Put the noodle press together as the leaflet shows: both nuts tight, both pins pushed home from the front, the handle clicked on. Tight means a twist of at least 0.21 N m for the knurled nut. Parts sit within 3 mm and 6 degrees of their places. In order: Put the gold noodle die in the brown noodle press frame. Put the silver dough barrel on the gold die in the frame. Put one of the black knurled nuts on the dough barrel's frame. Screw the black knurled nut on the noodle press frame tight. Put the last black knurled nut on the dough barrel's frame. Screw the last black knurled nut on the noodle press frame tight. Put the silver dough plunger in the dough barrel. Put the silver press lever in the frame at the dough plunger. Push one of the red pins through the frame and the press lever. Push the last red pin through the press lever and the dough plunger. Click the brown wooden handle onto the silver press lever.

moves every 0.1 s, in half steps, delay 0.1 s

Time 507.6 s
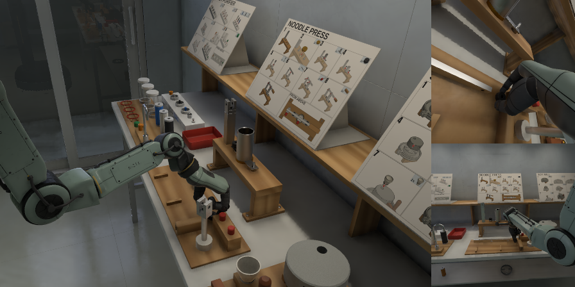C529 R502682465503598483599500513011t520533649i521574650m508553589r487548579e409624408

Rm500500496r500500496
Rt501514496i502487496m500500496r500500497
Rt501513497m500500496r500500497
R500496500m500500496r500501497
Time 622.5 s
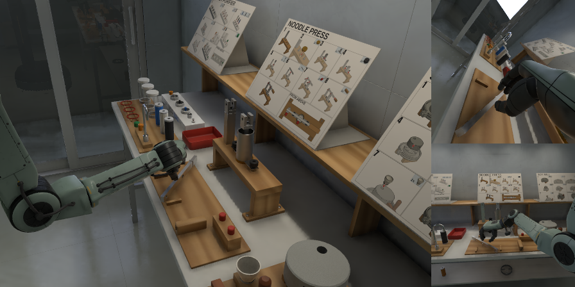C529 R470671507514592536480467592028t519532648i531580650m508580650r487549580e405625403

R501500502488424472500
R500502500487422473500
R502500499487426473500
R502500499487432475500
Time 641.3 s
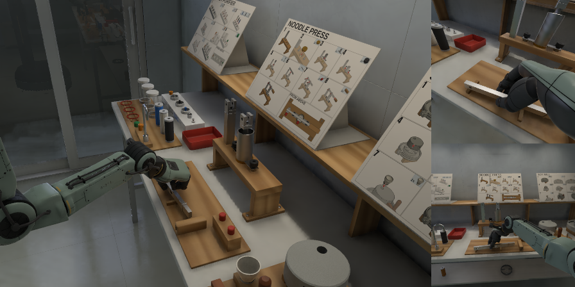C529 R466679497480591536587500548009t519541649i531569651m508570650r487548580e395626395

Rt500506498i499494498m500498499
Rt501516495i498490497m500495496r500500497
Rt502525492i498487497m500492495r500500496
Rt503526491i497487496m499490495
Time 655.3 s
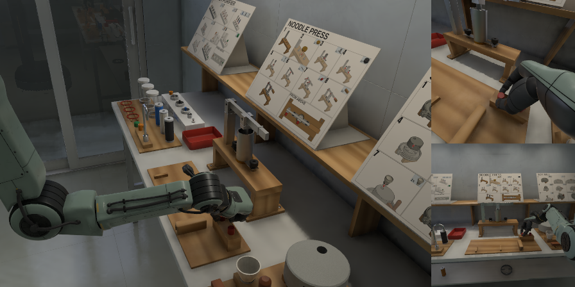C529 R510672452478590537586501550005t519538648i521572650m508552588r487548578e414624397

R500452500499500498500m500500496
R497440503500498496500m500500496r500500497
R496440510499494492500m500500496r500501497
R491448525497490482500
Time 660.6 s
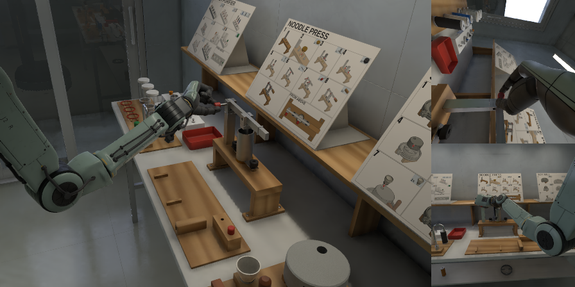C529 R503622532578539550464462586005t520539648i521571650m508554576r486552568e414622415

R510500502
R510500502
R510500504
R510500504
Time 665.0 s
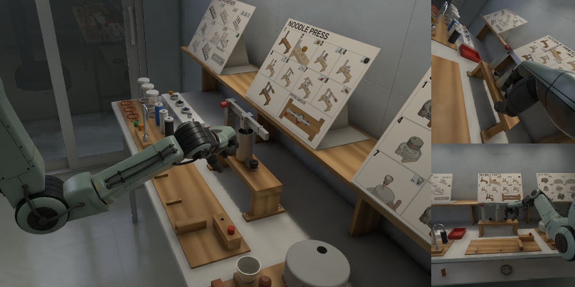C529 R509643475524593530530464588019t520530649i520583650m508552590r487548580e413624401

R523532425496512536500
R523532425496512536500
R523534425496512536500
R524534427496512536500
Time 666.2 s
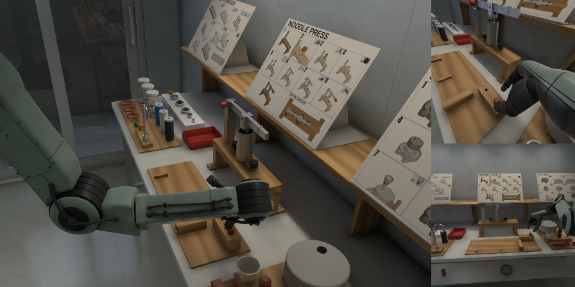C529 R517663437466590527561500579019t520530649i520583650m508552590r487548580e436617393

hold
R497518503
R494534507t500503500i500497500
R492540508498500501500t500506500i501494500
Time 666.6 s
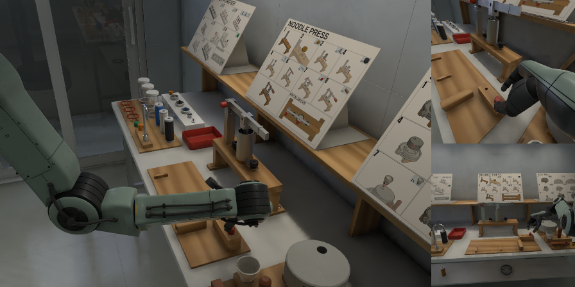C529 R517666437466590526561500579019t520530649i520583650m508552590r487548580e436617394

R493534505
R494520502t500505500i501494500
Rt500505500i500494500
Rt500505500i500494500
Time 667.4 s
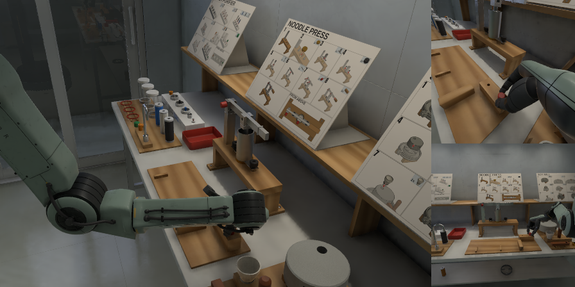C529 R516672438466591525561500579006t520538649i521573651m508553590r487548580e435617394

Rt502521493i503480493
Ri503480493m500500496r500500496
Rm500500496
R500496500m500500496r500500497
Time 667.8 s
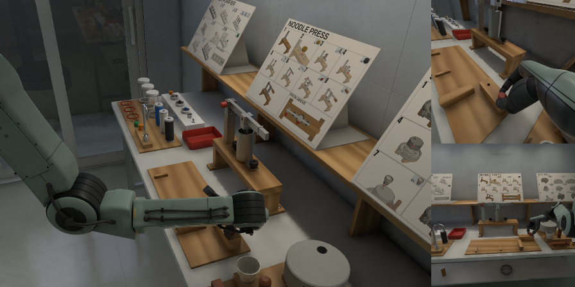C529 R516672438466591525561500579004t519539648i521572650m508552585r487549575e435617394

R500476500m500500496r500501497
R500454500
R499442503501500497500m500500496r500501497
R499442507501498493500
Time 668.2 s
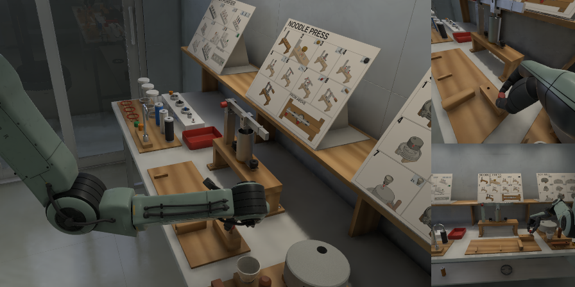C529 R516665438467591526561500579004t519539648i521572650m508553580r487549571e434618394

R493450518499492483500m500500497r500501497
R486458530500488474500
R484462539500486470500m500501498r499501498
R485466541501486467500
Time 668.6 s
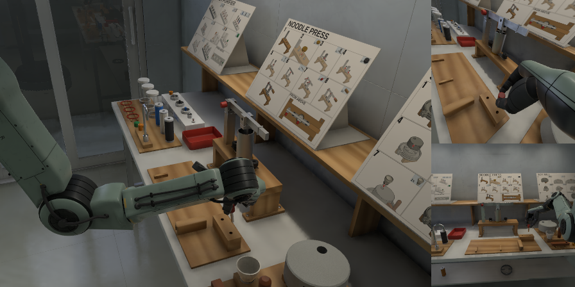C529 R514655443480595524555491583004t519539648i521572650m508553577r487550568e430619395

R484468544501488467500
R484470544501488467500
R484470544501486467500
R484470544501486467500
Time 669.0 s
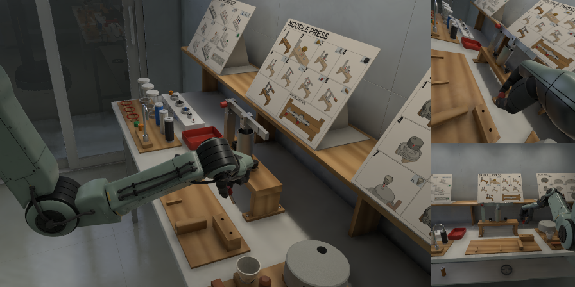C529 R512647452503597523543478588004t519539648i521572650m508553576r486551567e422622397

R484472546501488467500
R484474546501488467500
R484474544501486467500
R484476544501486467500
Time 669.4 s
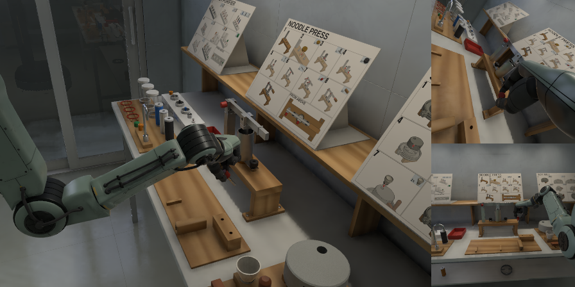C529 R509641463525594524527470591004t519539648i521572650m508553576r486551567e414624398

R486476545501486467500
R484476546501486467500
R487476547501488467500
R487478547501488467500
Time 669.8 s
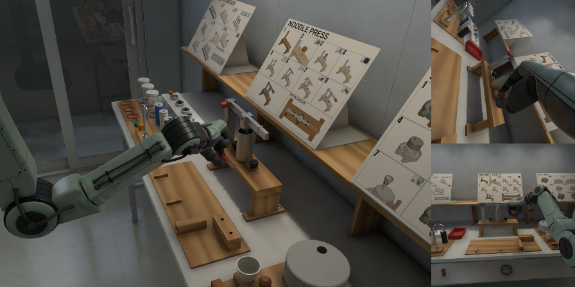C529 R507635473546585528509465593004t519539648i521572650m508553576r486551567e408625399

R486478545501486467500
R488476544501486467500
R491478545501486467500t504520493m500501500r500501500
R492480547501486467500
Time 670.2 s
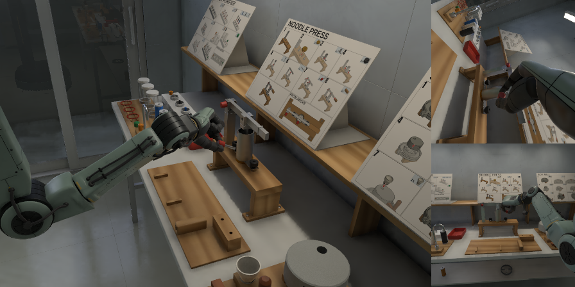C529 R505629483563571533490465593004t519539648i521572650m508553576r486551567e405625399

R492480547501488467500
R493480546501488467500
R499482544501486467500
R504484542502486469500
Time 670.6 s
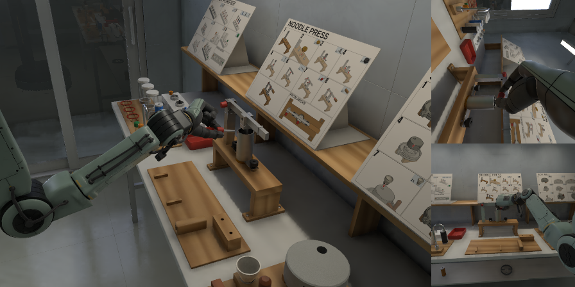C529 R505624494575553540473470591004t520540648i521572650m508554576r486552567e404626400

R516490532501490478500
R523494523502496488500
R517496510500498496500
R505500502
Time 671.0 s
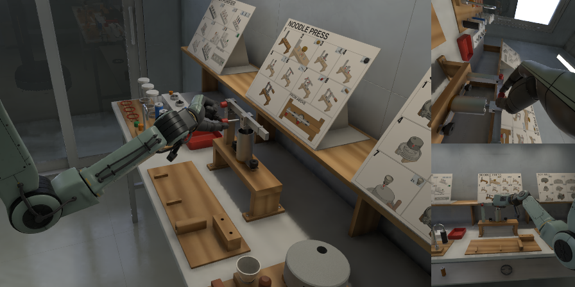C529 R508622501579542544464474589004t520540648i521572650m508554576r486552567e407625402

hold
hold
R503500503501500497500
R506500504502500495500
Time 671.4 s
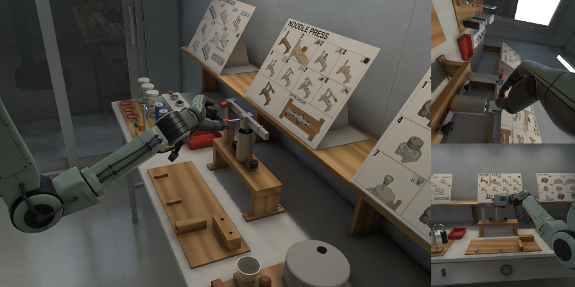C529 R509622501579541545463474589004t520540648i521572650m508554576r486552567e408625403

R506500504
R503500503
R503498503
R505500502
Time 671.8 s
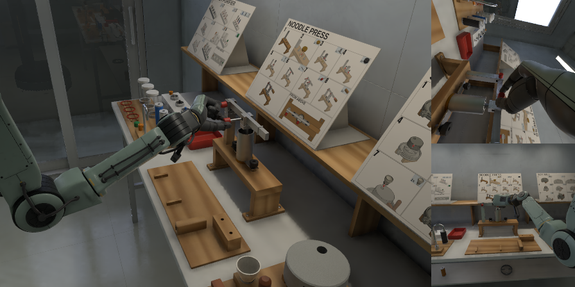C529 R510622502580539545463474589004t520540648i521572650m508554576r486552567e408625403

R508500503
R510500502
hold
hold
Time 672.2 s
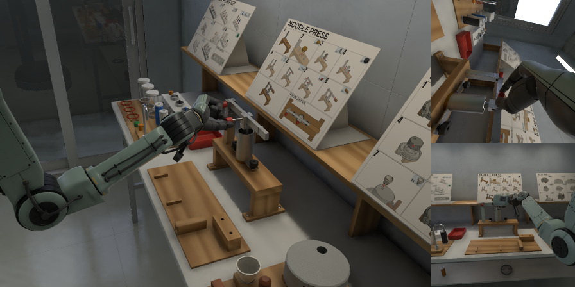C529 R512622502580539545463474589004t520540648i521572650m508554576r486552567e410624404

hold
R503500501
R508500503
R510500504
R510498504
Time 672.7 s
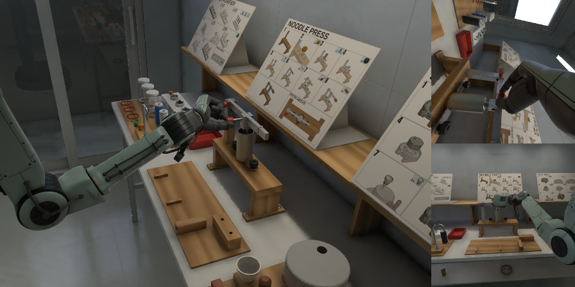C529 R512622503580539545463474589004t520540648i521572650m508554576r486552567e410624404

R510498504
R510500504
R510500504
R510500504
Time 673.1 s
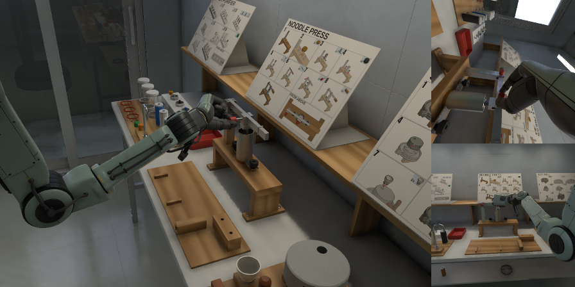C529 R515622504580539545463474589004t520540648i521572650m508554576r486552567e413624406

R510500502
R510500502
R510500504
R510500504
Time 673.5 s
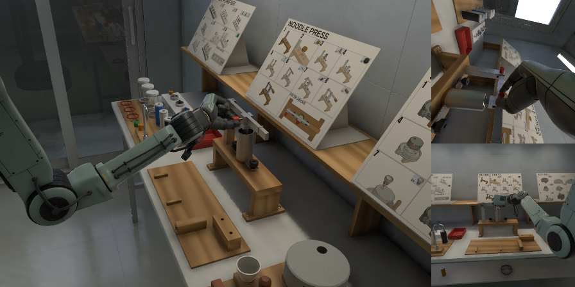C529 R517622504580539545463474589004t520540648i521572650m508554576r486552567e415623407

R510500504
R510500504
R510498502
Rt502519494
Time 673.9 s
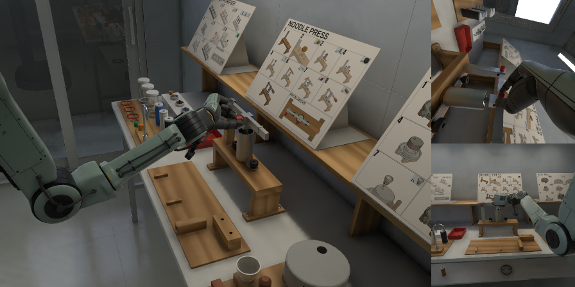C529 R519622505580539545463474589004t520540648i521572650m508554576r486552567e417622408

R502500499
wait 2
Rt501514496i502486495
Rt500504499i500496499
Rt500499500i500501500
hold
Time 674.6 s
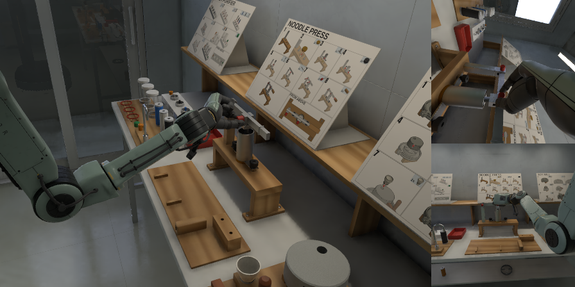C529 R520622506580539545463474589006t520539649i521573650m508554576r486552567e417622408

Rt500499500i500501500
hold
Rt500497500i499503500
Rt500492500i499508500m500500502r500498504
Rm500498508r501497507
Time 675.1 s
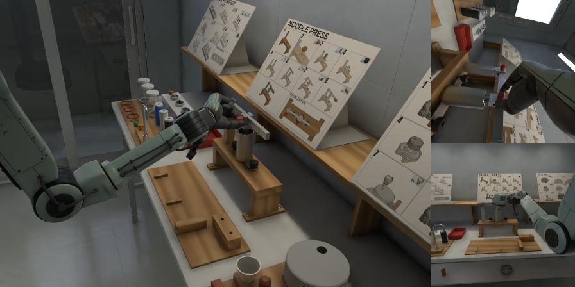C529 R520622506580539545463474589010t520536649i521576650m508554576r486552567e417622408

Rt500496500i500504500m500499505r501497508
Rm500499508r500499507
Rt500501500m500501505r500500505
Rr500500504
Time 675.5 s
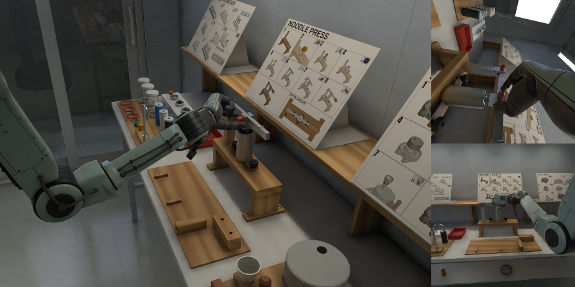C529 R520622506580539545463474589018t520530649i520582651m508553584r486548577e417622408

Rm500500503
hold
Rm500500502
Rm500500502
R493500499
R471502488
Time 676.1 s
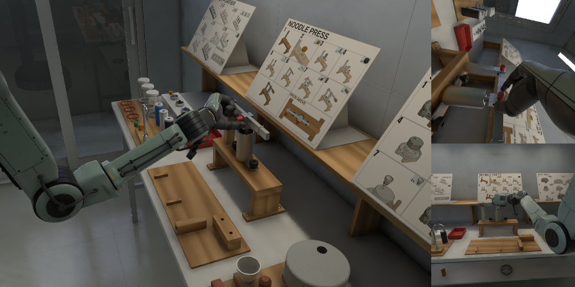C529 R520622505580539545463474589017t520531649i521581650m508553589r487548580e417622408

R450506473496500502500t499499500i499501499
R440522451491500510500t500495500i499505499
R442540435484498518500i499505500
R450554428481498521500
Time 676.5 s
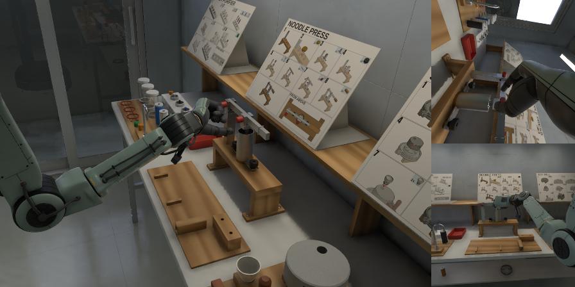C529 R509626498578546543464477590021t519529649i520584650m508553590r487548580e409625403

R456562425481498523500t500498500
R460566426480498524500
R461566428479498522500
R463566427479498522500
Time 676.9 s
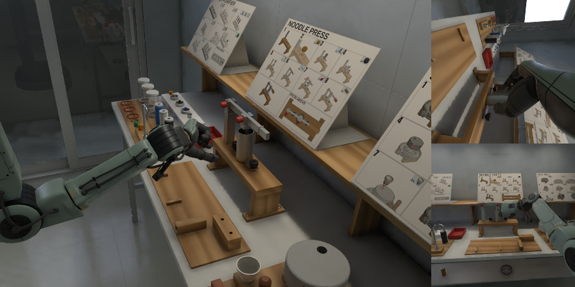C529 R498640481568563537465484592025t520526649i520586650m508553590r487548580e400626396

R465570426480498524500
R467570427480498524500
R469572431479498522500
R470574434479498522500
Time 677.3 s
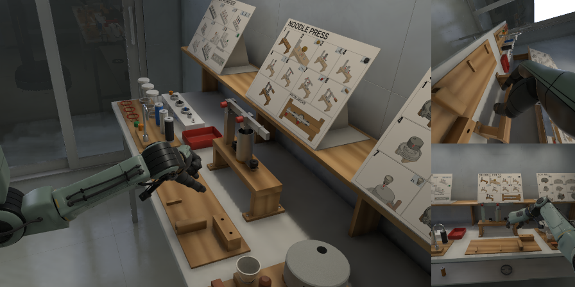C529 R490655464556578527465492593025t519526649i520586650m508553590r487548580e394626393

R474574439481498521500
R483562455484498518500
R491546473488500514500
R499524487492500508500
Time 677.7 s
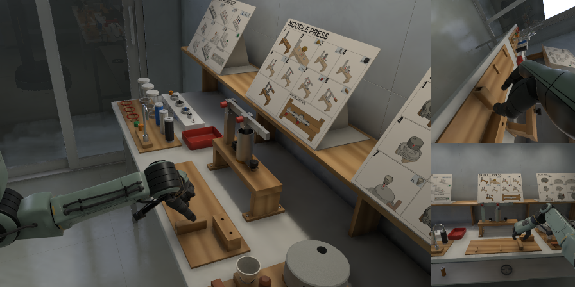C529 R485670453544588518464499593025t519526649i520586650m508553590r487548580e392626393

R500508496
hold
hold
R503518503
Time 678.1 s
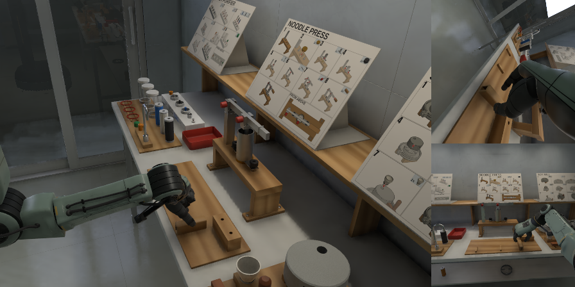C529 R484672452542589516464500593025t519526649i520586650m508553590r487548580e393626393

R509534505t500502500i500497500
R509538505t500505500i501494500
R508534503t500505500i501494500
R503520501t500505500i501494500
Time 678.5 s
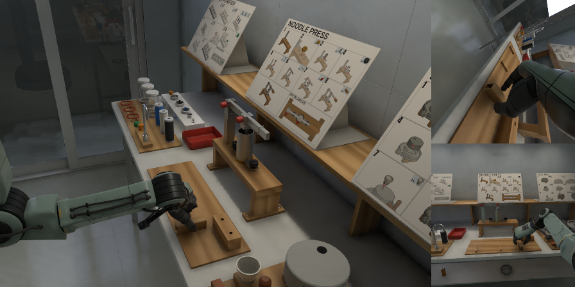C529 R486679453542589516464500593020t520528649i520583650m508553590r487548580e394626393

Rt500504500i500494500
R500500500t500504500i500494500
Rt500504500i501494500
Rt500504500i501496500
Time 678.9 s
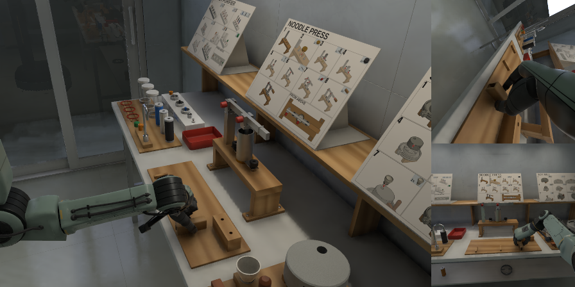C529 R486681453542589516464500593012t520533649i521576651m508553590r487548580e395626393

Rt500505499i501493498
Rt501515495i502483494m500500497r500500497
Rt502525492i504474490m500499496r500500496
Rt503528490i505474489
Rt503528491i505473490m500500496r500500497
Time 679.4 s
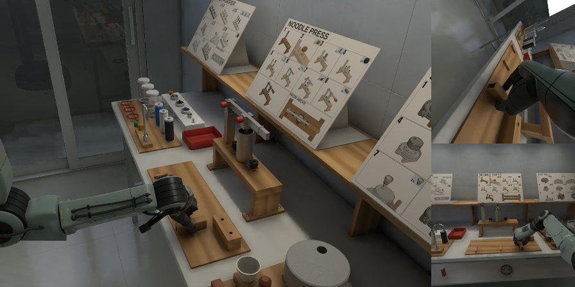C529 R486681453542589516464500593010t520534648i521573650m508553587r487548577e395626393

R500496500500502500500m500500496r500500497
R500476500500506500500i503473489m500500496r500500497
R502452499500512500500m500500496r500501497
R508436499500522500500t505527491m500500496r500501497
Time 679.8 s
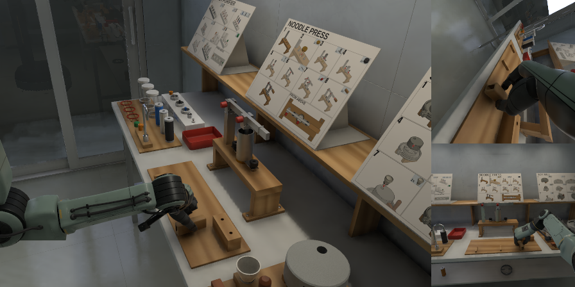C529 R486679453543589515466500594009t519535648i524573651m508552583r487548573e394626393

R514432496500532500500
R524432496502536499500m500500497r500501497
R534434499502538499500
R542436502500538500500t506528491m500501498r500501498
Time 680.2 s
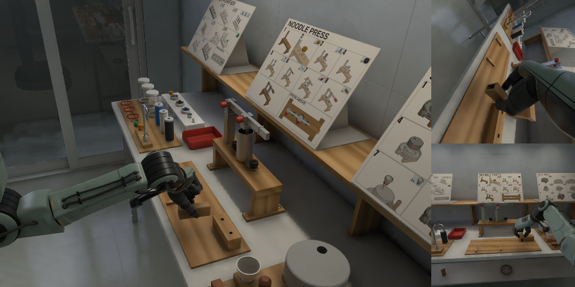C529 R490664452545589506488500599009t519535648i523573650m508552578r487550570e392626393

R545440505500536500500r500501498
R550442505499536498500
R552444506499538498500
R555448507500538500500
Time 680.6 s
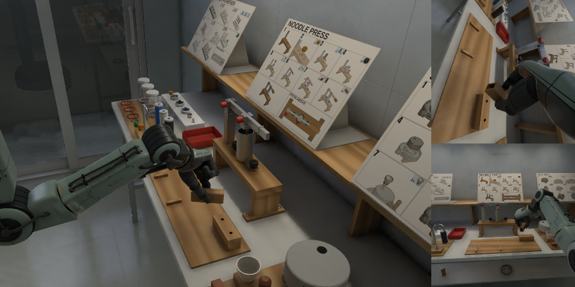C529 R500651452545589493516500599009t520535648i523573650m508553577r487551567e398626395

R558452510500538500500
R559454512499538498500
R560456514499536498500
R563456515499536498500
